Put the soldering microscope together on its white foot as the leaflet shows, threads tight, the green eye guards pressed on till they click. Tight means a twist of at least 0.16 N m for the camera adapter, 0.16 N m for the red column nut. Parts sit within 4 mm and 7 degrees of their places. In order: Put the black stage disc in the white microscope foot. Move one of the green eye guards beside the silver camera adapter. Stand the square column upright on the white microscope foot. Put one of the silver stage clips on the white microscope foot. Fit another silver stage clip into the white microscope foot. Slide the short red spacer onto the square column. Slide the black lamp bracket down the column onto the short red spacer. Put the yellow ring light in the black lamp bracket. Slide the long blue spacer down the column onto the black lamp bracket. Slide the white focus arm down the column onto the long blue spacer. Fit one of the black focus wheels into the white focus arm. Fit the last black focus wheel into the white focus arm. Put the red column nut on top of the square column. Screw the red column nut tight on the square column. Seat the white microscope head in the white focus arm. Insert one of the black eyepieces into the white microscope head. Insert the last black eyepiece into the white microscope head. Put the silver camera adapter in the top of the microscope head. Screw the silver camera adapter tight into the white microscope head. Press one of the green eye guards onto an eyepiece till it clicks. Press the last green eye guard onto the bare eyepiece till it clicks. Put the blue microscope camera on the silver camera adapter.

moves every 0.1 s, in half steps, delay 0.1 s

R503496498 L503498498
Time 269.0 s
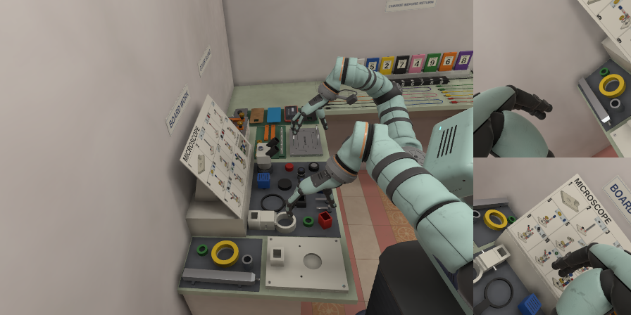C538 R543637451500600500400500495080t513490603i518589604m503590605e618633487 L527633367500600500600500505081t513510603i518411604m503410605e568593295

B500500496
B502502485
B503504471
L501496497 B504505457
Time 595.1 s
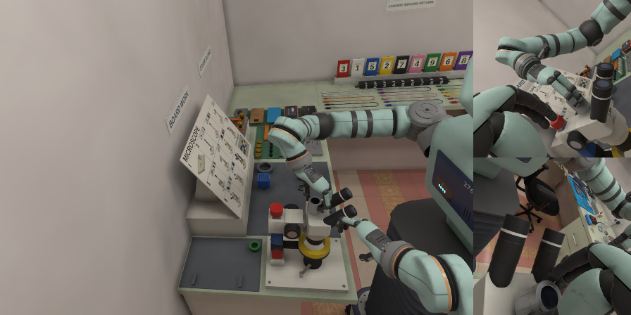C538 R533648384495600501563504422029t513517604i518558606m504559605e551636455 L545640347478588542540547421054t512494605i517427605m503427605e603640256

R504498502496582500500m500498500e513526553
R504496502494600501500t502506499
R502496503494604501500e516504554
R503498501494604501500
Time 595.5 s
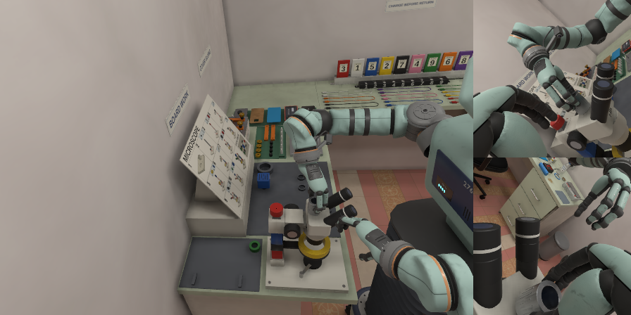C538 R533648384495600502499501400028t512517604i518559606m504559606e554638467 L545640347478588542540547421054t512494605i517427605m503427605e603640256

R503496501494604501500
R503496501494604501500e506450515
R503496501494604501500
R503496501494604501500
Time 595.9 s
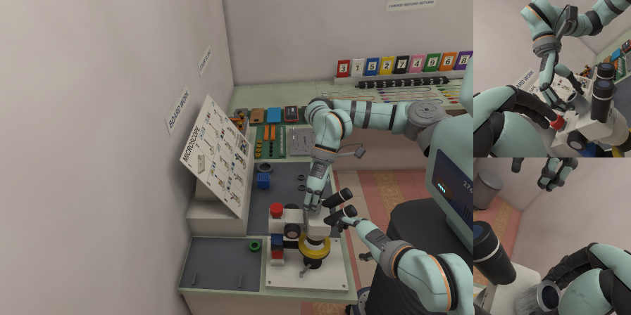C538 R533648384496600501428498430028t512517604i518558606m504558606e556627470 L545640347478588542540547421054t512494605i517427605m503427605e603640256

R502498499496604500500
R502496499496604500500
R503496501497604502500
R501496502497604502500e521398413
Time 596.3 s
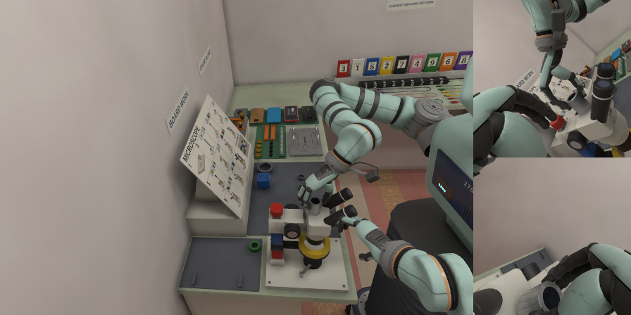C538 R533649383496600500400496501028t513518604i518558606m504559606e557605458 L545640347478588542540547421054t512494605i517427605m503427605e603640256

R502496503497598502500
R502494503499562503500
R502494503501522502500t502505499m500496498
R503496505
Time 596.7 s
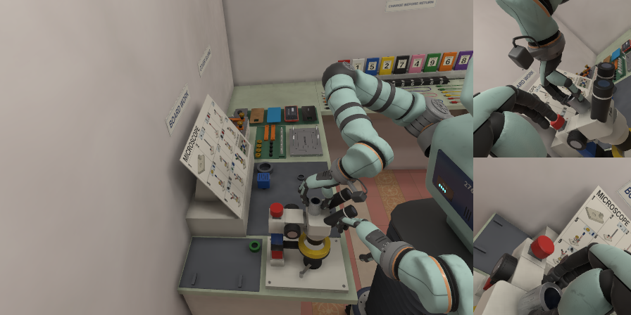C538 R532648383495600501411495546028t513518604i518558606m504559606e561593446 L545640346478588542540547421054t512494605i517427605m503427605e603640256

Rt502504499
Rt501503500i500498500m500498500
R504496502500498500500t500501500i500499500m500499500
R504496502500486500500t499500500i500501500m500501500e491518512
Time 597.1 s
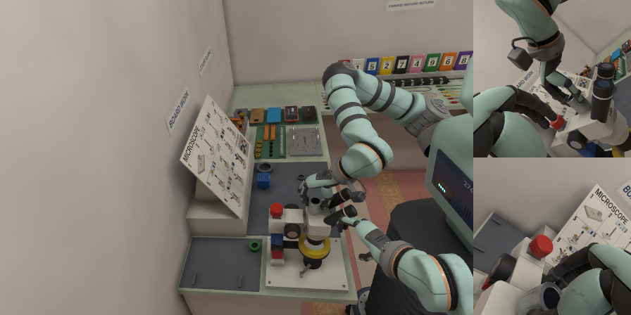C538 R532648383495600501411495545028t514518604i518558606m504559606e561593446 L545640347478588542540547421054t512494605i517427605m503427605e603640256

R504496502502450499500t499499500i500501500m500501500
R505498501503416498500t499498500i500502500m500502500e469590572
R505498504504400500500t499497500i500502500m500503500
R503498505504396500500t500495500i500506500m500505500
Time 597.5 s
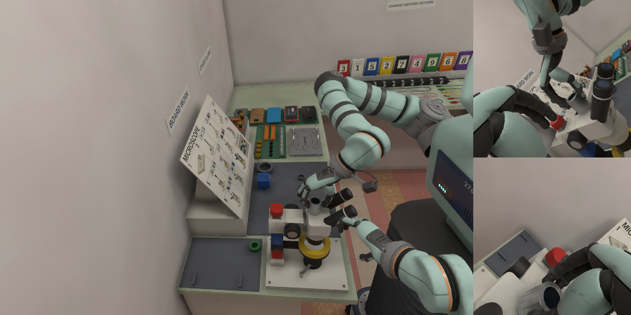C538 R533648383496600501400496493033t513516604i518561606m503562606e556609460 L545640347478588542540547421054t512494605i517427605m503427605e602640256

R504498502504396500500t500497500i500506499
R503498501504396500500t500498500i500504499e498606543
R503498501504396500500
R502498503504396500500m500500499
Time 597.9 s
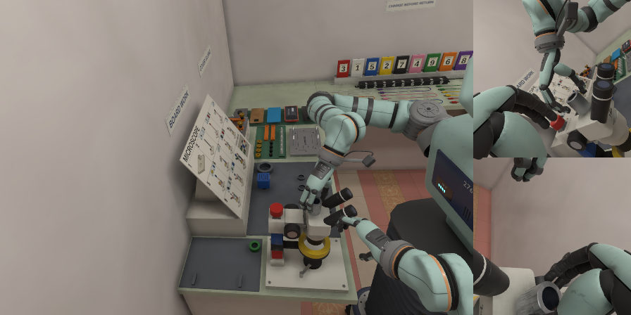C538 R533648383495600501435498424040t513513604i518566605m503566606e556630470 L545640347478588542540547421054t512494605i517427605m503427605e603640256

R502498503504396500500t499500500e497560490
R501498502504396500500
R501498502504396500500
R504498502504396500500e483508445
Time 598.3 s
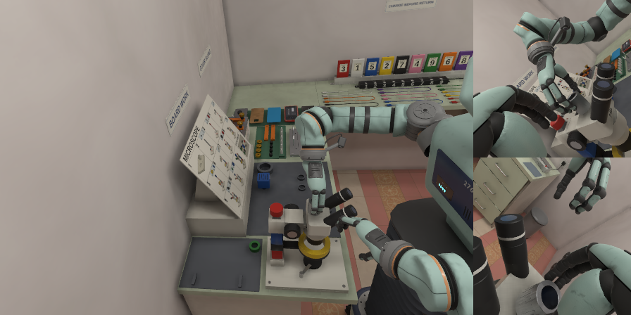C538 R533648384495600501508501400040t513513604i518566605m503566605e554639466 L545640347478588542540547421054t512494605i517427605m503427605e603640256

R504498502504398500500
R501498502504404500500
R501496502503440501500
R503496501
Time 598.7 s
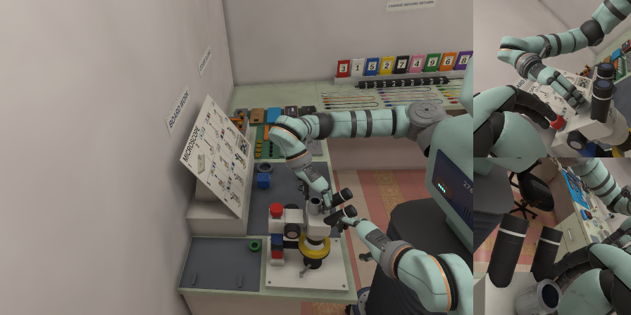C538 R533648384496600500566503425040t512513604i518566605m503566605e551636454 L545640346478588542540547421054t512494605i517427605m503427605e603640256

R504496502501498502500
hold
R504498502500500500500
hold
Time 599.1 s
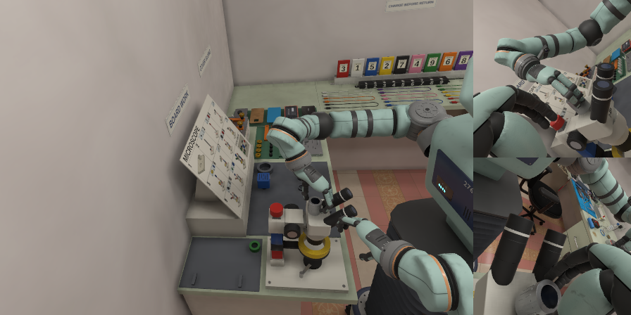C538 R533648384495600501567504426040t512513604i518566605m503566605e551635454 L545640347478588542540547421054t512494605i517427605m503427605e603640256

R504498502500502500500t500505500i500495500m500496500
R502496503500506500500
R503496505500506500500t500505500m500496500
R503498505500504500500t500504500i500496500m500496500
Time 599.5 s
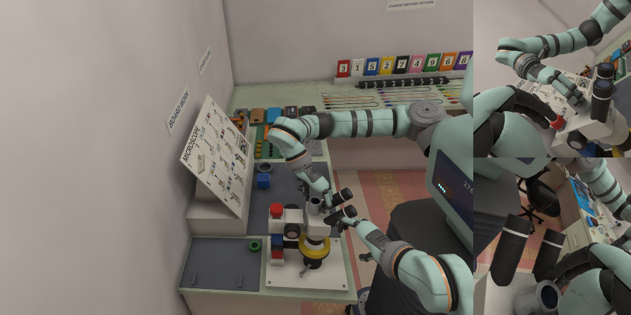C538 R533648384495600501565504424032t512517604i518561605m503562605e551636455 L545640347478588542540547421054t512494605i517427605m503427605e603640256

R504498502t500499500i500496500m500496500
Ri500498500m500496500
Rt500502500i499500500m500501500
Rt501508499i499499500m500501500
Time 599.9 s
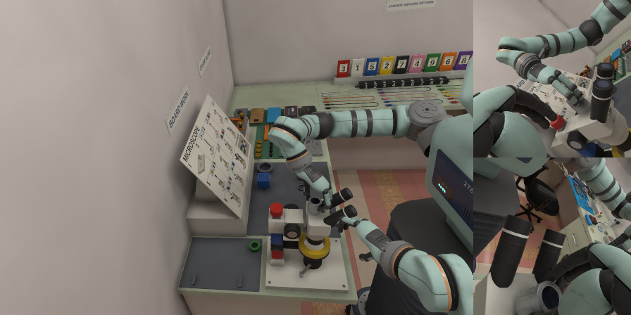C538 R533648384495600501565504424031t512516605i518559605m503559605e551636455 L545640347478588542540547421054t512494605i517427605m503427605e603640256

R502498503500524500500t501507499i500498500m500500499
R501498502497566499500i500497499m500499500e508522537
R503496501496594500500i500496499m500498500
R504496502494602501500
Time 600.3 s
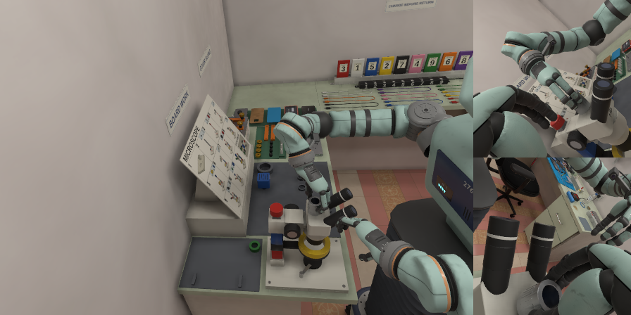C538 R533648384496600502527503404029t512519604i518559605m503560605e553638462 L545640347478588542540547421054t512494605i517427605m503427605e603640256

R503496501494602501500e515494549
R503498501494602501500
R503498501496604500500e508460525
R500496500496604500500
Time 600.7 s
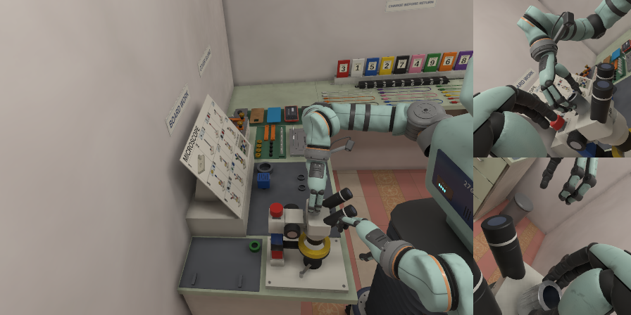C538 R533649384496600501452499412028t512519604i518559605m503561605e556633471 L545640347478588542540547421054t512494605i517427605m503427605e603640256

R500496500497604502500
R501496502497604502500
R501496502494604501500e499412444
R501496502494604501500
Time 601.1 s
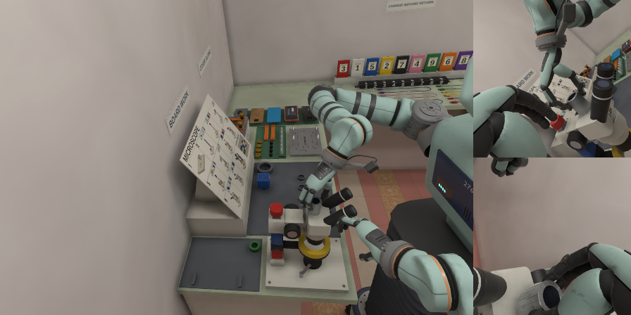C538 R533649384496600501404497472028t512519604i518559605m503560605e556614464 L545640347478588542540547421054t512494605i517427605m503427605e603640256

R501496502494604501500
R501496502496604500500
R502496503497582502500
R502494503499540503500
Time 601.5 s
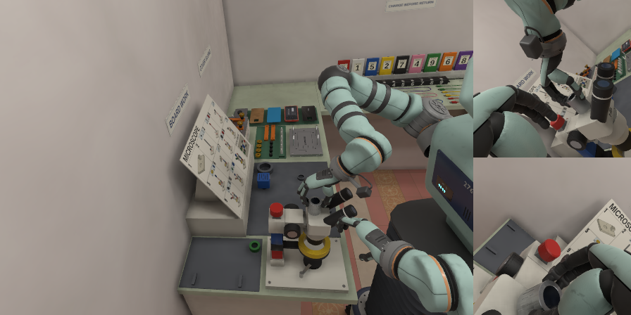C538 R533648384496600501410496543028t512519604i518559605m503560605e561593447 L545640346478588542540547421054t512494605i517427605m503427605e603640256

hold
hold
hold
R503496501498496501500t500502500i500498500m500499500
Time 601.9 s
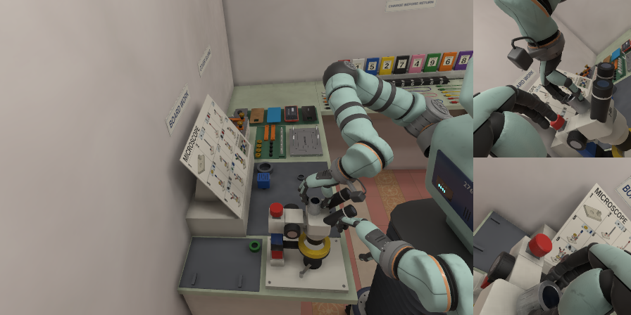C538 R533648384496600501411495546029t513518604i518559605m503560605e562592446 L545640347478588542540547421054t512494605i517427605m503427605e602640256

R503498501500486500500t499500500i500499500m500501500
R504498502502452499500t500499500i500501500e477552547
R505498501503416498500t500498500i500502500m500502500
R505498504503400498500t500497500i500502500m500502500
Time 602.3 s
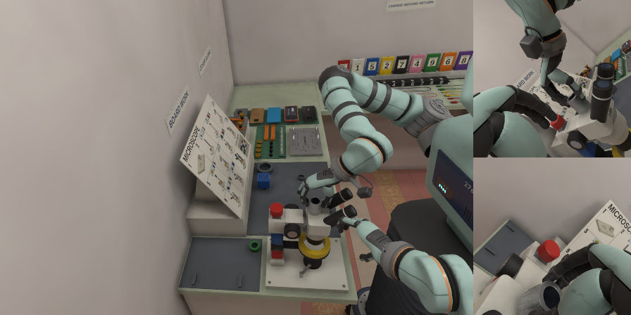C538 R533648383496600501401496513031t512517604i518561605m503562606e558602455 L545640346478588542540547421054t512494605i517427605m503427605e603640256

R503498505503396498500t500497500i500503500m500503500
R502498503503396501500t500497500i500503500m500504500e492616568
R503498501503396501500m500503500
R503498501504396500500t500498500i500502500
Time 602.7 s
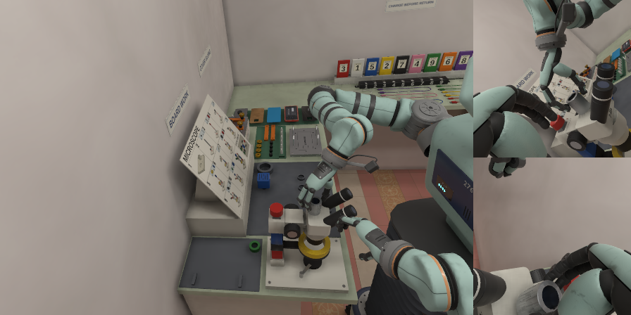C538 R533648384496600501421498439038t512514604i518564605m503566606e556625469 L545640347478588542540547421054t512494605i517427605m503427605e603640256

R504498502503396498500e499578510
R502498503503396498500
R501498502504396500500
R501498502504396500500e487528454
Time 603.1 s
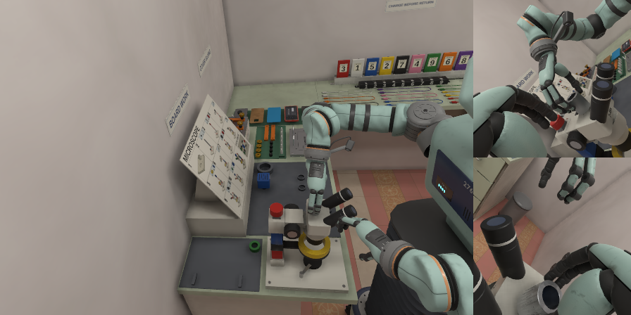C538 R533648384496600501487501401040t512513604i518565605m503566606e555637469 L545640347478588542540547421054t512494605i517427605m503427605e603640256

R504498502504396500500
R504498502504396500500
R503498501503402501500
R503496501500440500500
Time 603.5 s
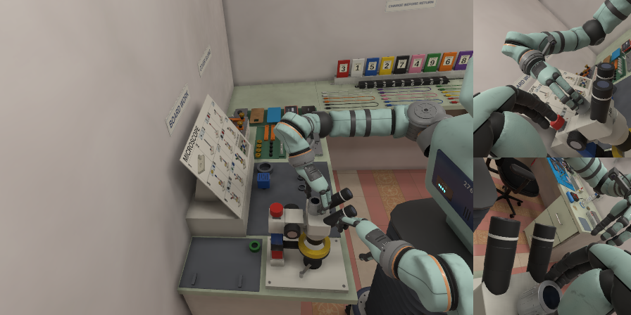C538 R533649384496600501560503420040t512513604i518565605m503566606e552636456 L545640347478588542540547421054t512494605i517427605m503427605e603640256

R503496501500480500500
R502496503m500499500
hold
Rt500503500i500497500m500496500
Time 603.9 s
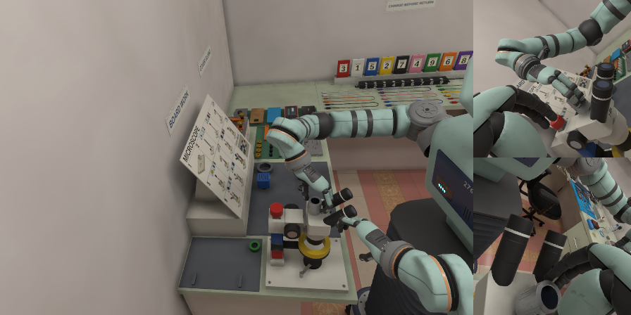C538 R533648384496600500567503426040t512513604i518565605m503566606e551635454 L545640347478588542540547421054t512494605i517427605m503427605e603640256

R504498502501504502500t500505500i500495500m500494500
R502498503501508502500
Rt500505500i500495500m500494500
R502496503t500504500i500495500m500494500
